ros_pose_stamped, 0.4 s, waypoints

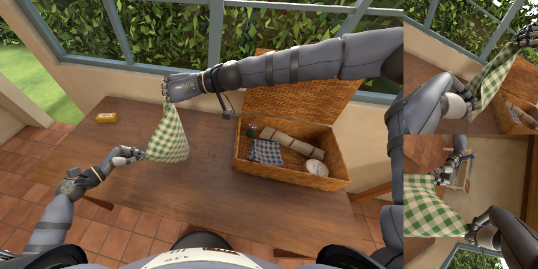R 552 105 437, 66 52 -55, -56 82 11, 0, tips 17 49 124, 23 58 127, 4 45 125, -12 47 122, -28 49 109. L 419 226 263, 21 -92 -33, -98 -18 -13, 0, tips 14 -43 124, 19 -51 126, 4 -47 125, -13 -47 121, -27 -50 110. Base. Head 0 52. Camera 125 0 765, 62 0 -79, 0 -100 0
right_pose: {position: {x: 0.5519, y: 0.1046, z: 0.4374}, orientation: {x: -0.232, y: 0.848, z: 0.186, w: 0.438}}
right_gripper: {position: 0.0000}
right_thumb: {thumb_x: 0.0166, thumb_y: 0.0491, thumb_z: 0.1241}
right_index: {index_x: 0.0229, index_y: 0.0577, index_z: 0.1273}
right_middle: {middle_x: 0.0038, middle_y: 0.0452, middle_z: 0.1246}
right_ring: {ring_x: -0.0123, ring_y: 0.0471, ring_z: 0.1217}
right_little: {little_x: -0.0278, little_y: 0.0493, little_z: 0.1092}
left_pose: {position: {x: 0.4186, y: 0.2255, z: 0.2626}, orientation: {x: 0.601, y: -0.552, z: 0.475, w: 0.328}}
left_gripper: {position: 0.0000}
left_thumb: {thumb_x: 0.0142, thumb_y: -0.0427, thumb_z: 0.1244}
left_index: {index_x: 0.0194, index_y: -0.0510, index_z: 0.1257}
left_middle: {middle_x: 0.0040, middle_y: -0.0469, middle_z: 0.1252}
left_ring: {ring_x: -0.0126, ring_y: -0.0467, ring_z: 0.1214}
left_little: {little_x: -0.0272, little_y: -0.0495, little_z: 0.1096}
base: {forward: 0.0000, left: 0.0000, turn_left: 0.000}
head: {pan: 0.001, tilt: 0.907}

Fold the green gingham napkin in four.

right_pose: {position: {x: 0.5603, y: 0.0869, z: 0.4316}, orientation: {x: -0.132, y: 0.883, z: 0.129, w: 0.433}}
right_thumb: {thumb_x: 0.0174, thumb_y: 0.0684, thumb_z: 0.1159}
right_index: {index_x: 0.0204, index_y: 0.0398, index_z: 0.1212}
right_middle: {middle_x: 0.0045, middle_y: 0.0407, middle_z: 0.1220}
right_little: {little_x: -0.0277, little_y: 0.0493, little_z: 0.1092}
left_pose: {position: {x: 0.4127, y: 0.2240, z: 0.2848}, orientation: {x: 0.595, y: -0.577, z: 0.463, w: 0.314}}
left_thumb: {thumb_x: 0.0172, thumb_y: -0.0640, thumb_z: 0.1148}
left_index: {index_x: 0.0194, index_y: -0.0370, index_z: 0.1199}
left_middle: {middle_x: 0.0047, middle_y: -0.0413, middle_z: 0.1222}
left_ring: {ring_x: -0.0126, ring_y: -0.0470, ring_z: 0.1211}
left_little: {little_x: -0.0271, little_y: -0.0495, little_z: 0.1096}
